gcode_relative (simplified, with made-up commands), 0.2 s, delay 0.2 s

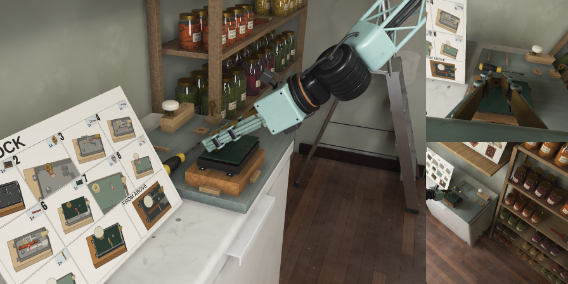R 964 578 119, 81 -1 -59, 0 -100 2, 26. Camera 592 1430 559, 37 -82 -43, -91 -41 0

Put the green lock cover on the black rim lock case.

G91 G1 X1.6 Y-0.9 Z-2.6 A-0.2 B0.5 C0.0 S0.0
